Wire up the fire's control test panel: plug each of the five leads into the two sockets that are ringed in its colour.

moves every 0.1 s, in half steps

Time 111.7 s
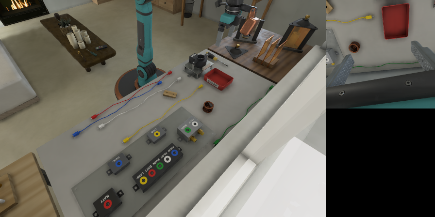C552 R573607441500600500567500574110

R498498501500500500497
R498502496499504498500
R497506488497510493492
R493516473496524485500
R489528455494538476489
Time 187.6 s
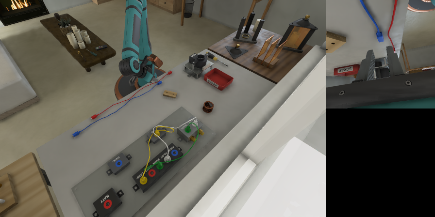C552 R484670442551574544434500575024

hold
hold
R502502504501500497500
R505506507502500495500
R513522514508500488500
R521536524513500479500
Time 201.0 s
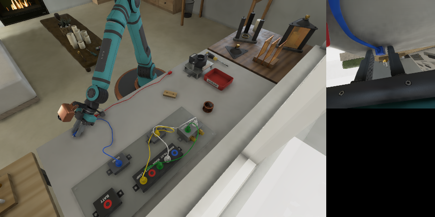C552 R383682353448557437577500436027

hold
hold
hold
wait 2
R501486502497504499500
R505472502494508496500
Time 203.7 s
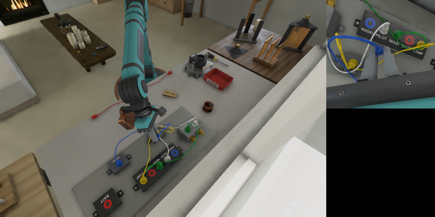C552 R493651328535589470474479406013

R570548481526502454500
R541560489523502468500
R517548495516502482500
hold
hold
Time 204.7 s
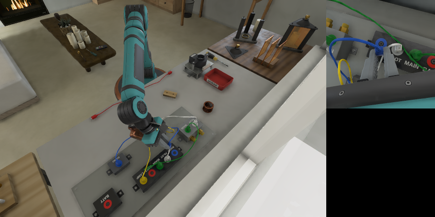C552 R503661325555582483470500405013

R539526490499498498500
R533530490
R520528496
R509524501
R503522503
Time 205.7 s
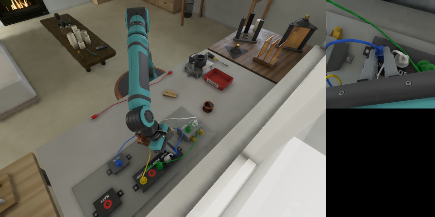C552 R509670323556581482471499404013

hold
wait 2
R501512502
R501504502
R499498503
R499496503
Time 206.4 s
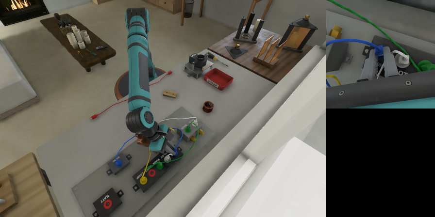C552 R509671323556581483471500404013

R499496503501502502510
R499496503500502500508
hold
R499494503
R499494503
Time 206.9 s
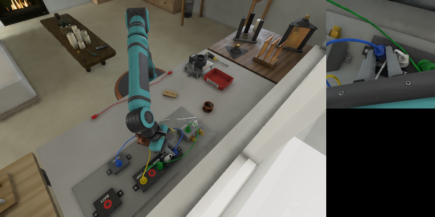C552 R508671323556581483470500405021

R492486506497500499500
R483472507493500499500
R467442514487498499500
R456414519479492502500
R452394529470480511500
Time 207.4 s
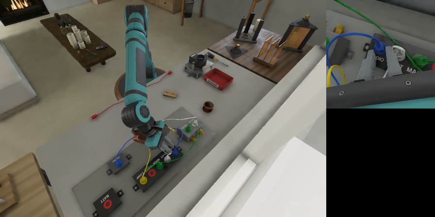C552 R504664324556580478471494404021

R456390540459464522500
R471414560451446538500
R486442580445430554500
R497474599443418566500
R500492613446410573500
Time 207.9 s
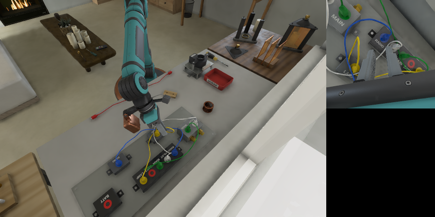C552 R498648337544585470515460410021

R500506622452402575500
R500512628456398575503
R502514632462392573500
R501514634466390569500
R502514638474388566500
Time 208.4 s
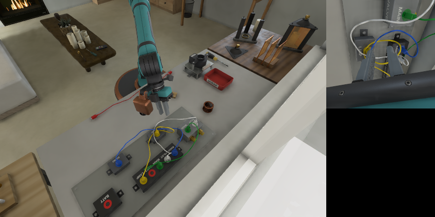C552 R498651363521591465587466465024

R501514641479386563500
R503514644484384559500
R502514647490384554500
R502516647496384547500
R502516647500386541503
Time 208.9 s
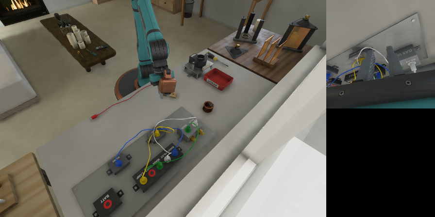C552 R499655392511593466589506546024

R503516649505388533500
R503516649511390526500
R503516649515394515500
R504516646518396507500
R505516648524400494500
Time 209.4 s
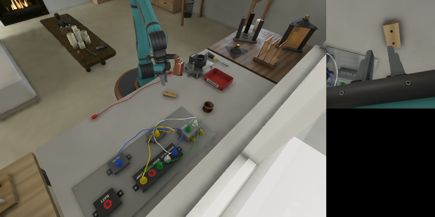C552 R499659423515597482527514595027

R503514649527402482500
R502516647530408468500
R503516644531414456500
R506520637531422445500
R510526624531428441500
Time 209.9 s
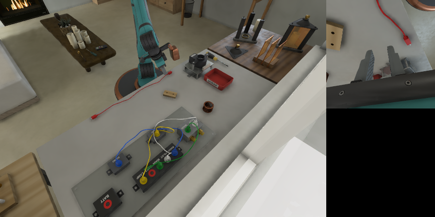C552 R499663453536592517463498593027

R511536597528438444500
R514544572523450453500
R509534542515468470500
hold
hold
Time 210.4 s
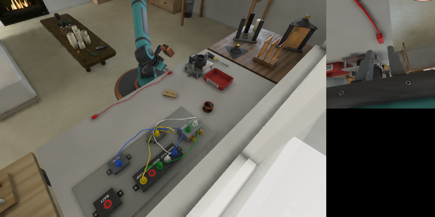C552 R501670468551575543434501575027

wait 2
R500498500
hold
R501500502502500499500
R504504505503500497500
R512516512506502489500
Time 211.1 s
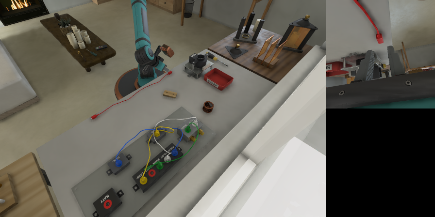C552 R501671468551574544434500575027

R523530518511502480500
R528540525516504476500
R531546526517502478500
R525540524517500484500
R519534520513498490500
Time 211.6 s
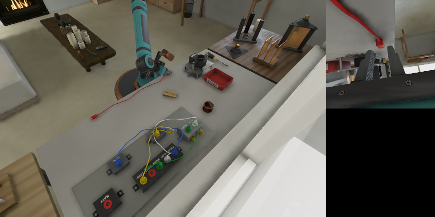C552 R506677472560562549435502576027

R513524514511498495500
R508514509506498498500
R504506505
hold
hold
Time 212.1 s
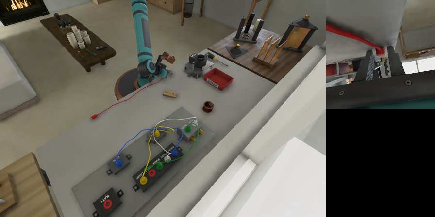C552 R509682474562557554434500575027

R499498503500500500473
hold
hold
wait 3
R498492501497500499500
R498480501494500501500
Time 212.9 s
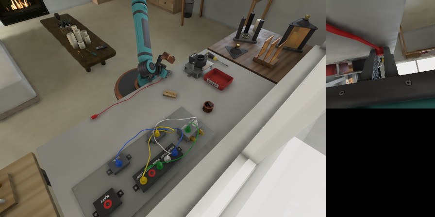C552 R509682474562557554434500575013

R498454501485502500500
R499426503476504499500
R501394502467506499500
R500372500461508501500
R498362490462514508500
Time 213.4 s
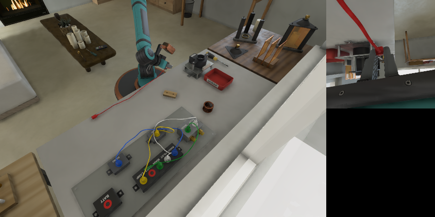C552 R509666474563566542436513576013

R494364476465520515500
R489378448472534527500
R484394422480548539500
R479414396487564545500
R476428378489578546500
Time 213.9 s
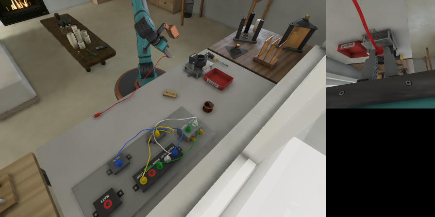C552 R507644465556582516450517585013

R475442365491590541500
R473452359492598532500
R474462357494602522500
R472468358494604511500
R472474358493604503500
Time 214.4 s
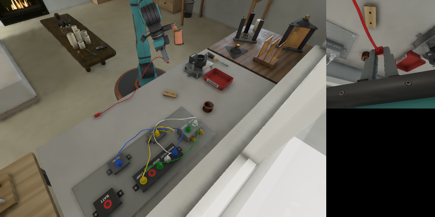C552 R502632434530593481516515598013

R472478358493606494500
R472482358494606487500
R471486356494606481500
R472490358495606474500
R472494358495606467500
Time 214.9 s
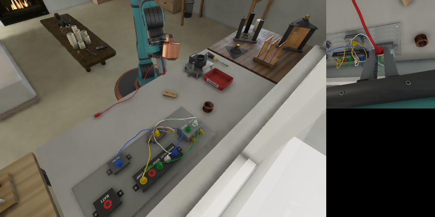C552 R496628404516590460580512559013

R472500358498606460500
R470502358497606453500
R472506358500608448500
R470510358502608443500
R472514358504608438500
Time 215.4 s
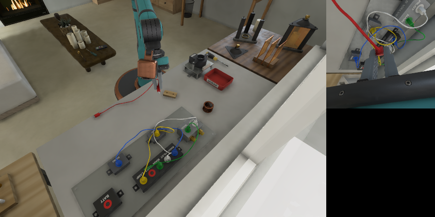C552 R491628375511586450597481487013

R472518358507606434500
R471520360509606429500
R472522362512606425500
R473526366515606422500
R474530368516604419500
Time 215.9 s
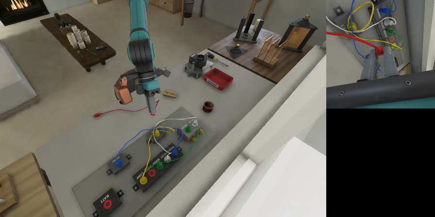C552 R486632345515584448541447426013

R475536369521604417500
R474542372523600416500
R476554378527598417500
R480566387531592419500
R487578408530584428500
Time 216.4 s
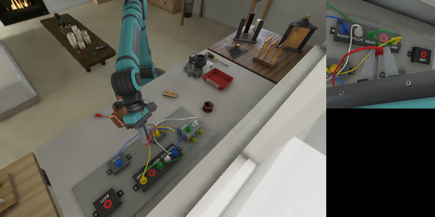C552 R481643318526581448452465420013

R492586430531574439500
R498584455525560457500
R502572473521544472500
R503546488513526486500
R501522497
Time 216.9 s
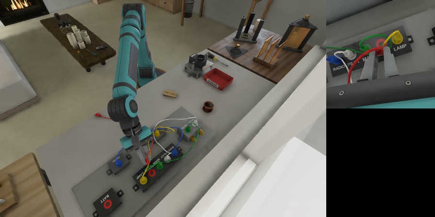C552 R480658307531581451417497444013

hold
hold
hold
R492500506
R487504510
R487512510499500498500
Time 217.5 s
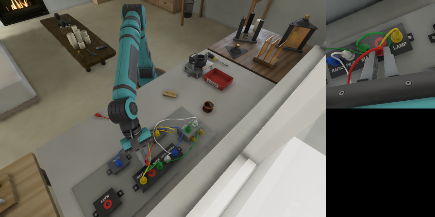C552 R479661307531582451416500446013

R495518504
R511518489
R522512475
R529510470
R528512473
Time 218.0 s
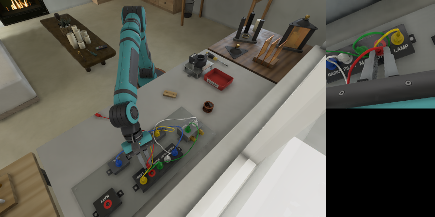C552 R481664305531582451416500446013

R520514481
R512514486
R506508493
hold
R501498502
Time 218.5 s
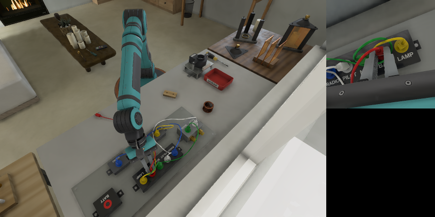C552 R484667301531581451416500446013

hold
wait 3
R499496503501500502500
R499498503
R499500503
R501506502
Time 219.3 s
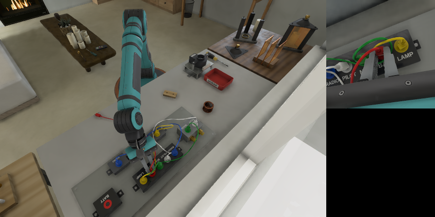C552 R484668302531582452416500446013

R501512502
R501518502
R499520503
R499522503
R501526502
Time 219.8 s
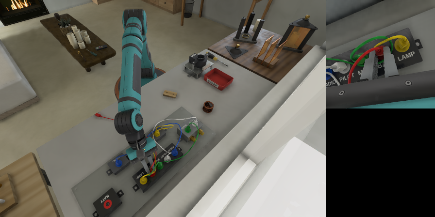C552 R484670302531581451416500446013

R501524502
hold
hold
R501506502
R499496503
R499494503
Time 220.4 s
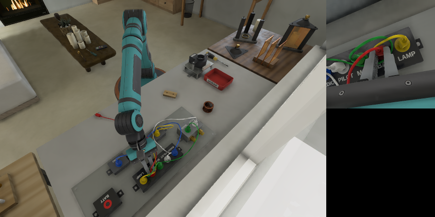C552 R484671302531581451416500446013

R499494503502500499510
R500494504500500500508
hold
hold
R501494502
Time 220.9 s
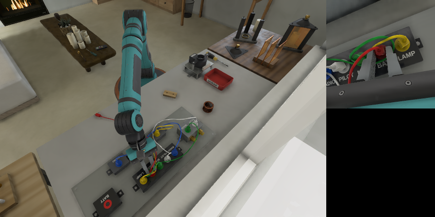C552 R484671302531582452416500446021

R497488508497500499500
R491476515496500500500
R482446529492500501500
R474418541491500504500
R464394554489498509500
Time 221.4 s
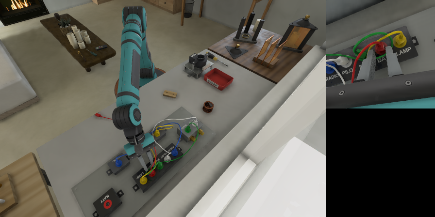C552 R482664305530580449416498446021

R456390565488494518500
R442414577489490531500
R426446591494486542503
R408484607500484552500
R396506618507482558500
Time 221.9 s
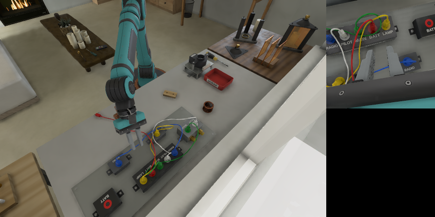C552 R469649321517582445423477441024

R390522625515480561500
R387526627524480561500
R385530628533480562500
R385530628541482561500
R385530628549484559500
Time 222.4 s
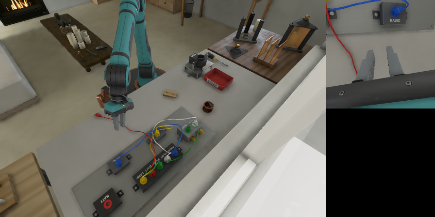C552 R446655346487591460448459425024

R387530627557488558500
R391528623564492558500
R396528614567496554500
R406532601567500550500
R416536588565504544500
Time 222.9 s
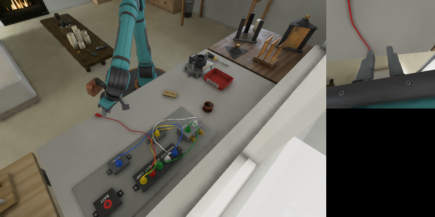C552 R423661370452588497466478408024

R433542568557504537500
R450546550547504528500
R471536528
R487520514515502509500
R496504506
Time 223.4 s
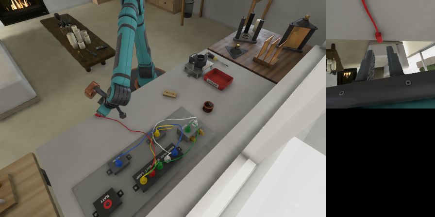C552 R413669380437575522467499406024

hold
hold
R497502503501500502500
R492508506502500506500
R481524510505500517500
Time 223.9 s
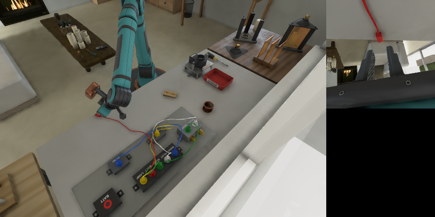C552 R412670380435573523466500406024

R469538513507500527500
R463550516508500529500
R463552516509500527500
R470542515508502518500
R479530511
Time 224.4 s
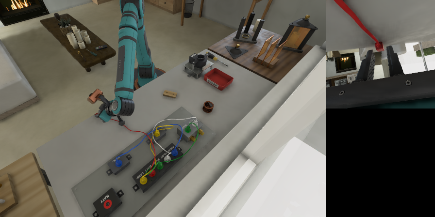C552 R405680383424559527466500406024

R487516506
R493508505501500502500
hold
hold
hold
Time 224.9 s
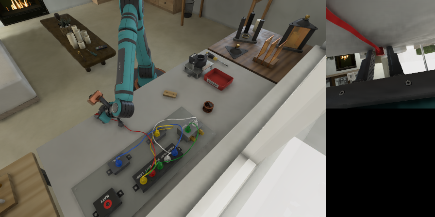C552 R404682383423557528466500406024

R499498503500500500476
hold
hold
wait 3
R501484502494502496500
R501466497488504492500
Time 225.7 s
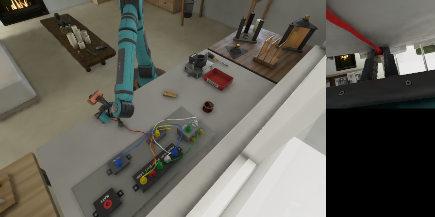C552 R404682383423558528466500406013

R506440484473504483500
R512420467459504474500
R521414437444502465500
R530416407434500458500
R540428379430498454500
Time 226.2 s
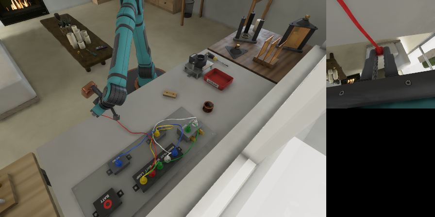C552 R407668374437577510461480410013

R547436360430498449500
R548444349432500448500
R551450344437504449500
R552456341444508450500
R553458340452510449500
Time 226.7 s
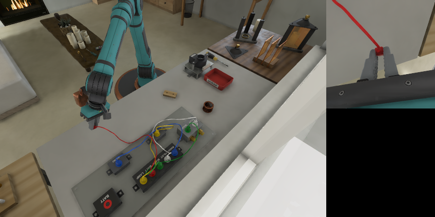C552 R418657343467590472448458426013

R552464343458512448500
R551466344465512448500
R548472349472512449500
R547476356479510450500
R546482363485508454500
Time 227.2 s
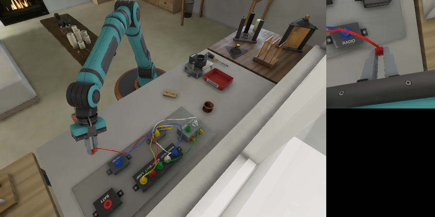C552 R428650311496588453427465441013

R543488373489506455500
R541496382493504457500
R538506395496502460500
R531524410500502463500
R528544427504502468500
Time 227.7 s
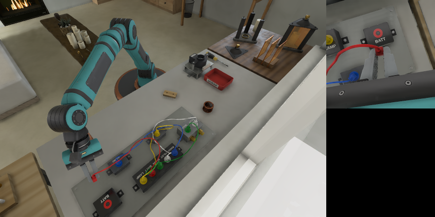C552 R437650287520584449418486445013

R519564448505502472500
R516572467506502478500
R508554483504502485500
R505530496
hold
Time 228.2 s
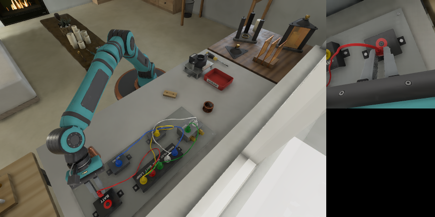C552 R440662279531582451416500446013

hold
hold
hold
R509504485
R518514471
R522526465
